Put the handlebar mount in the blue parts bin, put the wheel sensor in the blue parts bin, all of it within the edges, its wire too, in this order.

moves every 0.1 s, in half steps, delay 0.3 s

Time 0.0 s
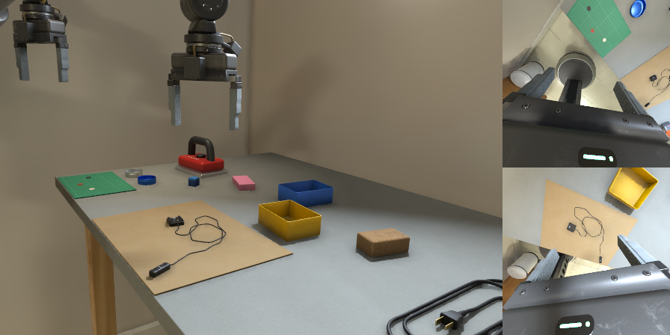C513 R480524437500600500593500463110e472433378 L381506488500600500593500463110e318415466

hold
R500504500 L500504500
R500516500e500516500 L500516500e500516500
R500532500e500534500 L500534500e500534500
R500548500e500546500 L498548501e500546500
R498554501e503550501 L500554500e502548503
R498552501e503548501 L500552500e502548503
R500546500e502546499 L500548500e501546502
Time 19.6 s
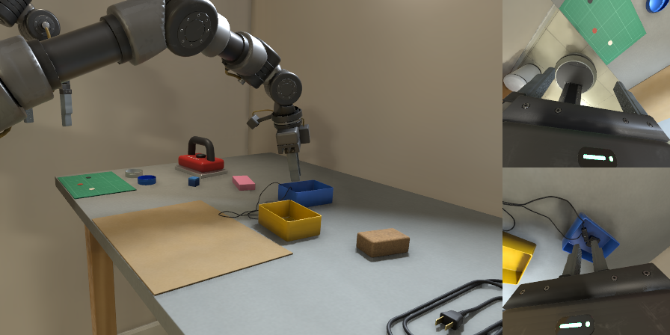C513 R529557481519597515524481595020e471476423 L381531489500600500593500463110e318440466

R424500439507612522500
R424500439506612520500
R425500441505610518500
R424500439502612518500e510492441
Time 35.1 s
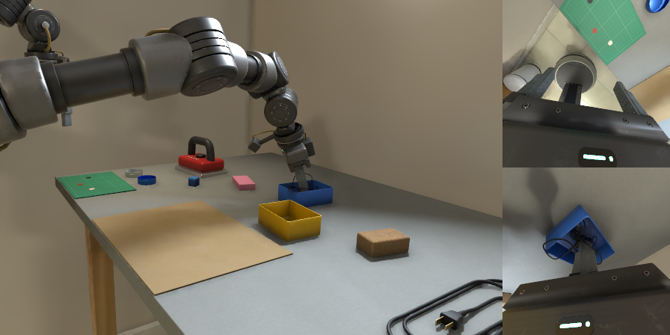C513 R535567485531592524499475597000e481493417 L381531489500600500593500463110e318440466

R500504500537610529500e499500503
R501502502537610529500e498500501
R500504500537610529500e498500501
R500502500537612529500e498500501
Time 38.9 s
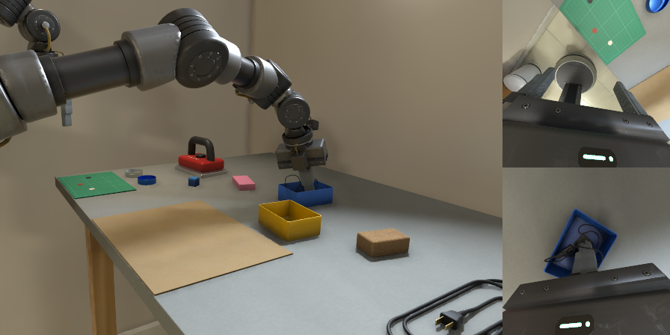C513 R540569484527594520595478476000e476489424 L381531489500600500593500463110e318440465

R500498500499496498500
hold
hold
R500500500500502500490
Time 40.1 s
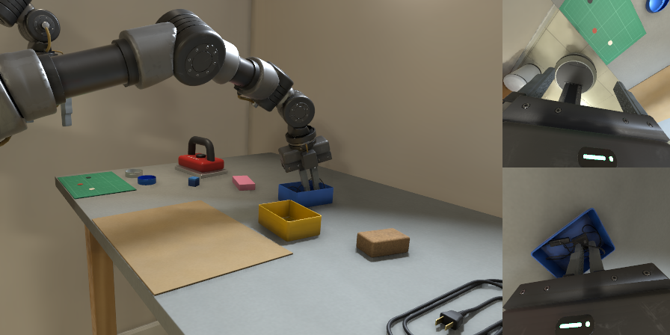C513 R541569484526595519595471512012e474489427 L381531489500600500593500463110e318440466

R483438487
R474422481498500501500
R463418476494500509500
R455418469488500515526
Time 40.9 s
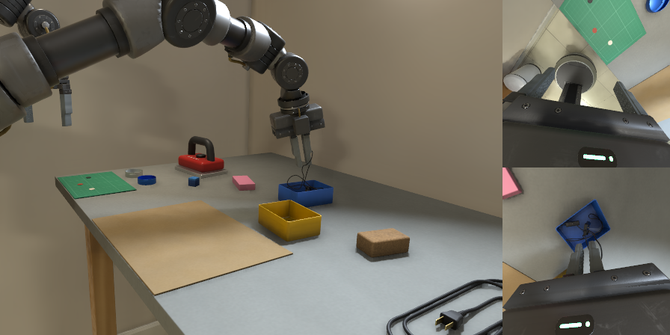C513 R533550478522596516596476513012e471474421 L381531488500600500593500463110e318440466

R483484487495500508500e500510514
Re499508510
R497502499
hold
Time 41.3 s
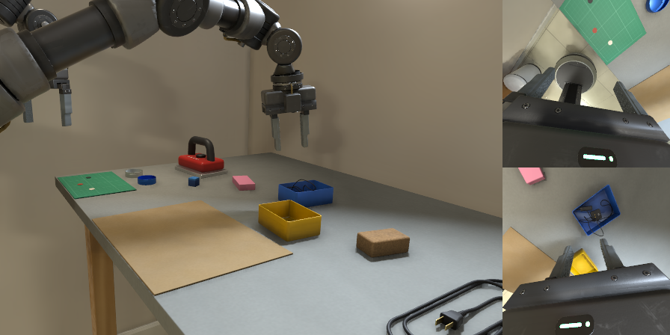C513 R524538472511599508598488515051e468469421 L381531489500600500593500463110e318440466

hold
R503504501494466499497
R507510500492428495500e500506507
R509514499489400493496e503510505
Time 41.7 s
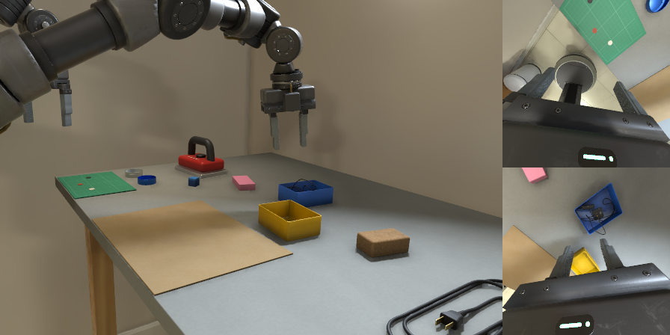C513 R524538472510599508598489515051e468470422 L381531489500600500593500463110e318440466

R511514498490392492494e507510503
R512514500489388490500e504510507
R512516500487386491497e502510503
R512516500487384491500e503510505
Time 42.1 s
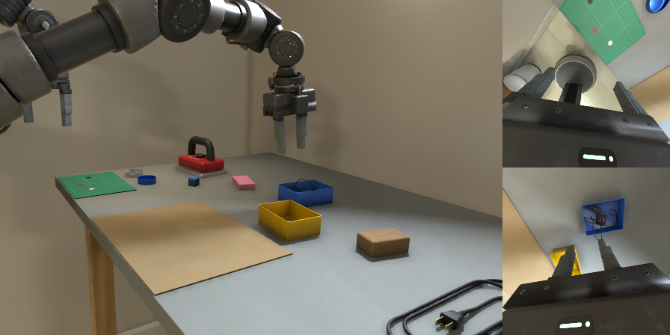C513 R525541472509599507578488561042e468471423 L381531489500600500593500463110e318440466

R511514498489384493496e504510502
R511514498489386493500e504510502
R512514500489386493497e502510503
R512514500490384492500e504510502
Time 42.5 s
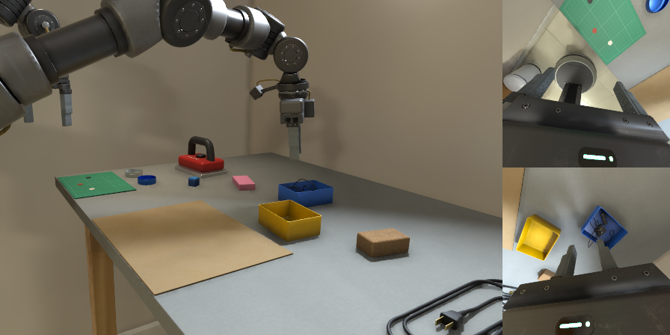C513 R528544471510599507509493599035e469473424 L381531489500600500593500463110e318440466

R510516501490386492497e506512501
R511516498489386493500e504510502
R511514498489386493500e502508503
R509516499489386493500e504510502
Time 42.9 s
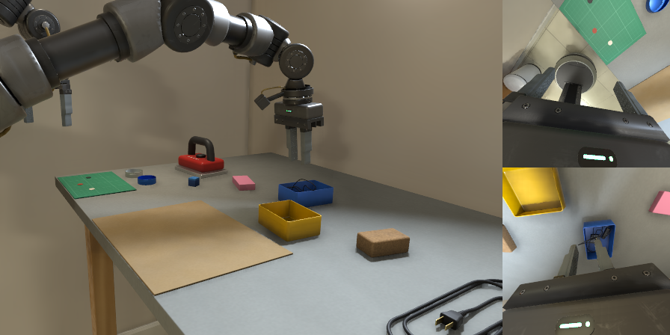C513 R530547471509599507434501575029e469475425 L381531489500600500593500463110e318440466

R509516499490386492500e506510501
R510516501490386495500e502508503
R510516501490388495497e503508501
R507522500491396494500e503506501
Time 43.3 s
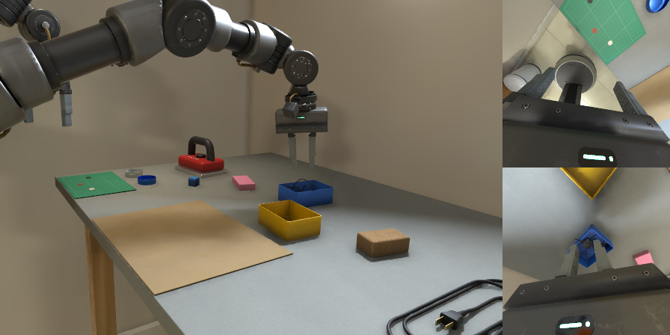C513 R532550471509599506400509505029e470478426 L381531489500600500593500463110e318440466

R504528500492414495500
R504534500495448496500
R504534502499480498475
R501524502
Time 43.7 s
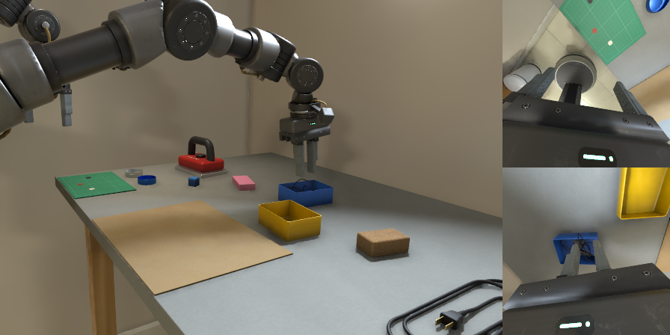C513 R534553471509599506420511441026e471479426 L381531489500600500593500463110e318440466

hold
R500500500
hold
hold
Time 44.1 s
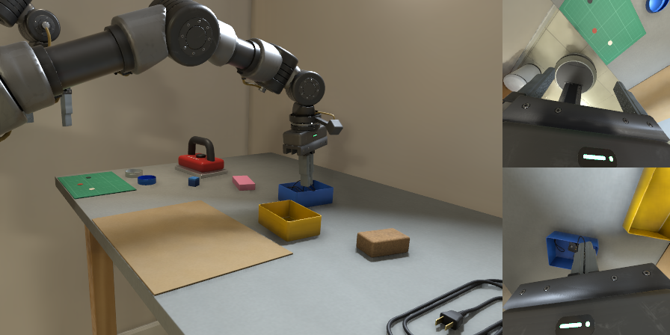C513 R534560472509599506436510423000e472482426 L381531489500600500593500463110e318440465

hold
hold
hold
R499498498
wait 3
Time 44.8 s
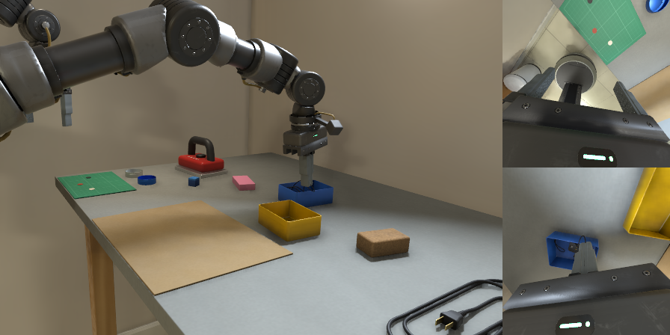C513 R535560471509599506436510424000e472482426 L381531489500600500593500463110e318440465

R502498515501500497500
R507500533505500492500e499522517
R509504556514500482500
R511510566524500471500
R509522556528498466500
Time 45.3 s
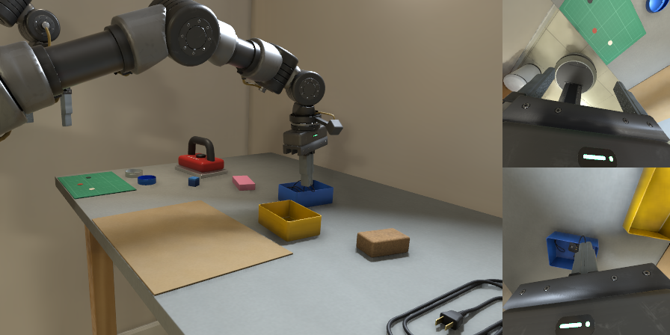C513 R535560472509599506436511424000e472482427 L381531488500600500593500463110e318440465

R504534536527506471500
R501528516530540491500
R500514507534578512500
R501502502538598526500
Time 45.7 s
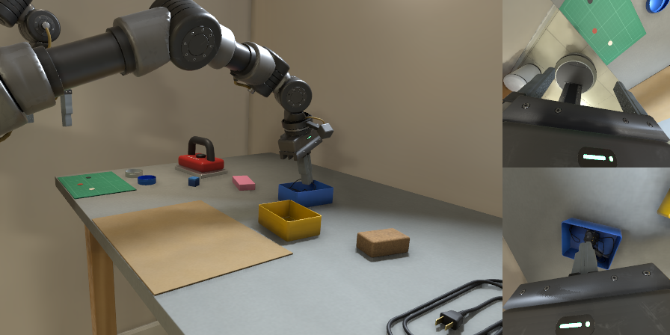C513 R537562484526595519440531426000e473482424 L381531489500600500593500463110e318440466

R500500500540602529500
R500500500540604529500
R500502500540606529500e514528491
R498502501538604530500
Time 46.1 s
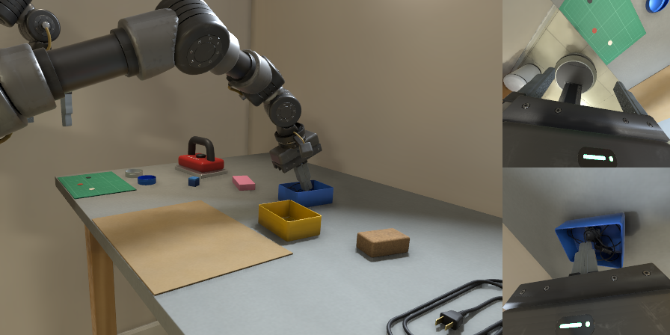C513 R537566486534591525415541468000e477484419 L381531489500600500593500463110e318440466

R500502500538604530500
R501500502540604529500
R500502500540606529500
R500502500538604530500
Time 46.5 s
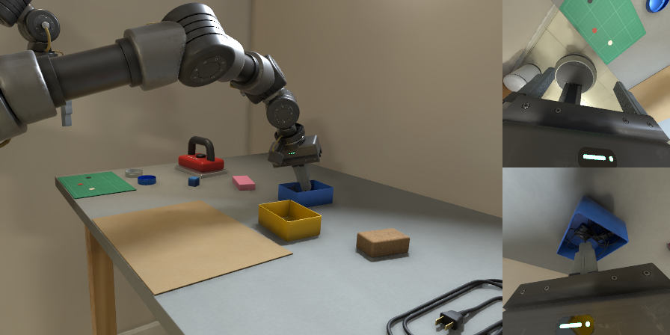C513 R537567486534591526413520544000e479489417 L381531489500600500593500463110e318440465

R500502500538604530500e500504504
R500502500538604530500e498496501
R498500501540604529500e499494503
R498500501540606529500
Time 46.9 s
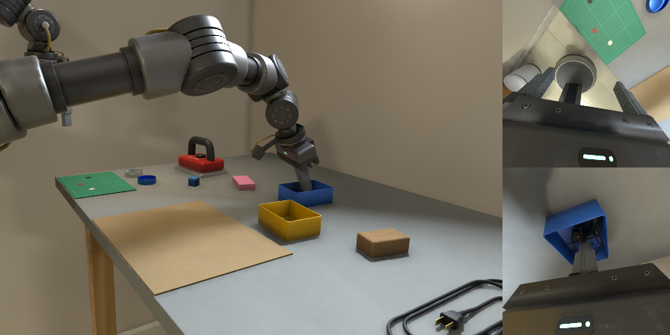C513 R537567486533591526465486593000e481493417 L381531488500600500593500463110e318440465

R501500502540606529500e499500503
R503502501538604530500e498500504
R501500502538604530500e496496505
R497502499538604530500e499500503
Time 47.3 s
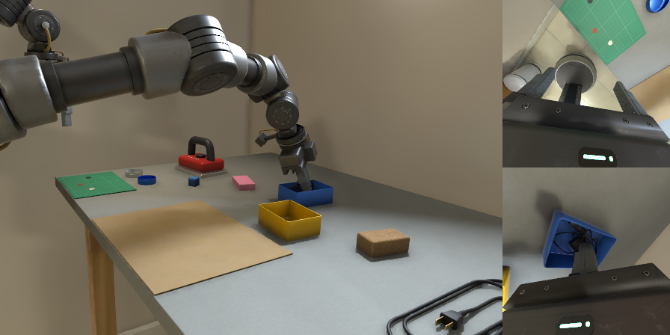C513 R537567486534591526539461583000e481493417 L381531489500600500593500463110e318440466

R498500501540606529500e500498500
R500502500540604529500e501500502
R502502499540604529500e501500502
R500502500538604530500e498500501
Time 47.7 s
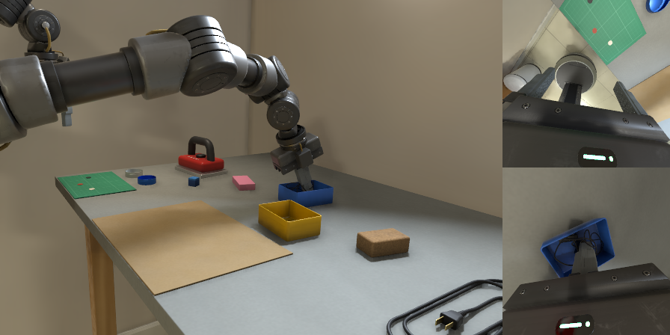C513 R538568486533591526589461523000e480493418 L381531489500600500593500463110e318440466

R500500500538604530500e499502503
R500500500540604529500e501500502
R500502500539602528500e500498500
R500502500536594527500
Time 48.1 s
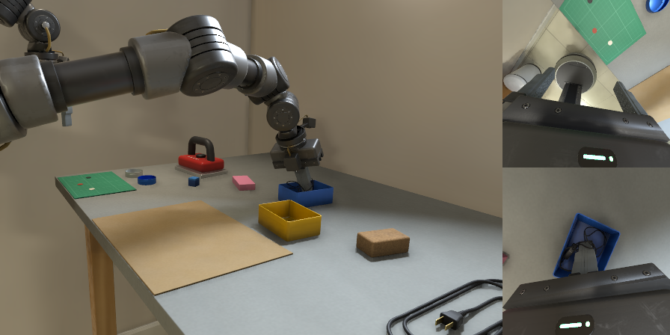C513 R538568486533591526583484447000e480493418 L381531489500600500593500463110e318440466

R499498498531582523500e502500499
R501496497520552516500
hold
hold
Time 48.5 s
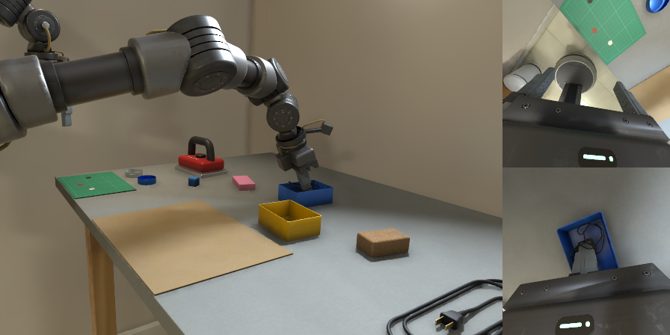C513 R538568486534591526529516406000e480493418 L381531489500600500593500463110e318440466

hold
hold
hold
hold
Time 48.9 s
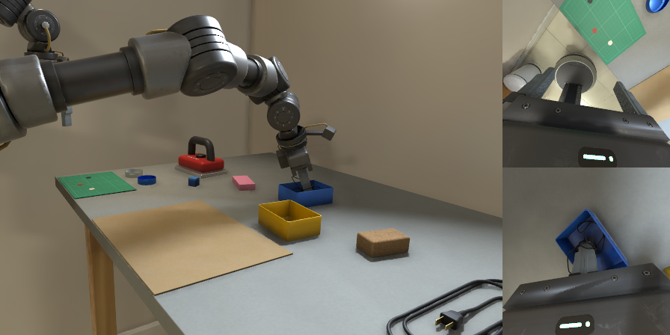C513 R538568486533591526505526404000e480493418 L381531489500600500593500463110e318440466

hold
hold
R500504500485462491500
R502504499468422483500
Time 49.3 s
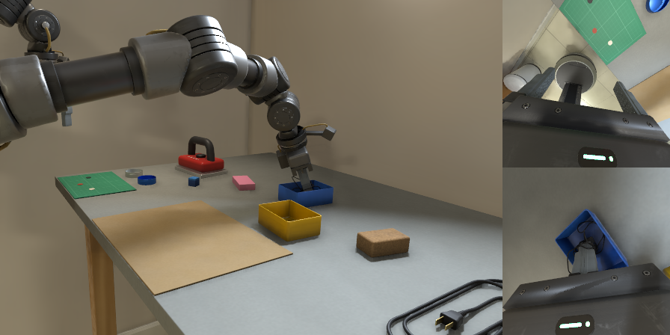C513 R538568486533591526506526404000e480493418 L381531489500600500593500463110e318440466

R502502499460398478500
R501500497460394478500
R501500494460392478500
R502500496461392480500
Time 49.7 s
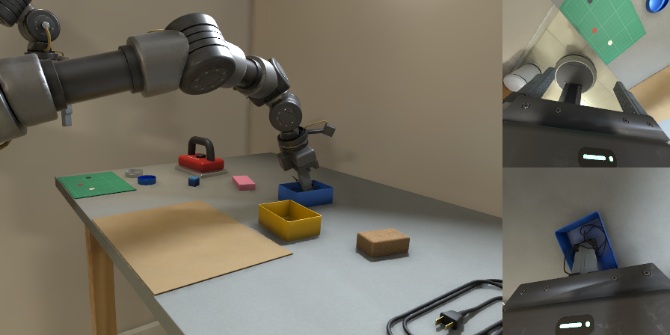C513 R538569486532591525531515406000e479492419 L381531488500600500593500463110e318440466

R501500497463398483500
R501500497469410484524
R499498498481442488500
R499500498492476495500
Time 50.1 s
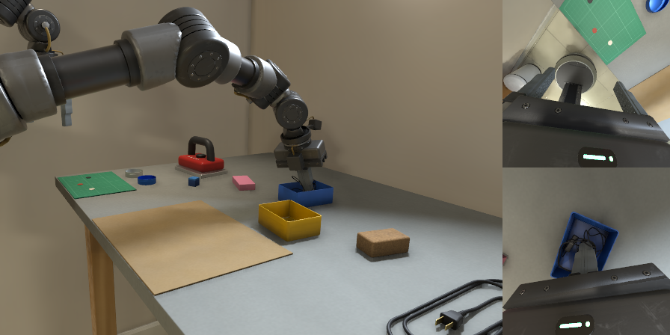C513 R539569485528594521591482462000e476489424 L381531488500600500593500463110e318440466

hold
hold
hold
R500500500500502500490
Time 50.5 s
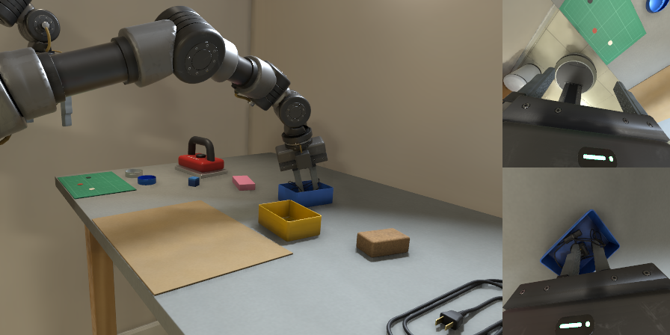C513 R539569485526594520596474498024e474488426 L381531489500600500593500463110e318440466

R500498500500502500490
R500498500500500500490
R500500500500500500496
hold
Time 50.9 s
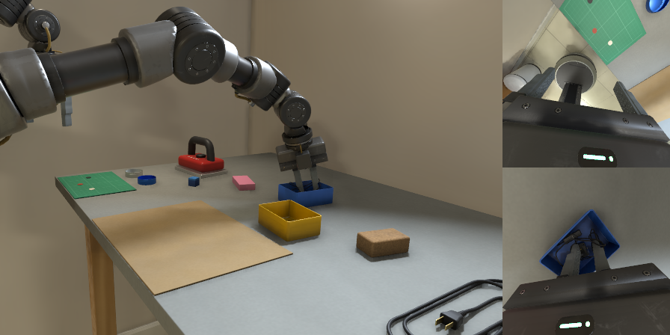C513 R539569485526595519596474497023e474488426 L381531489500600500593500463110e318440466

hold
hold
hold
R499496498
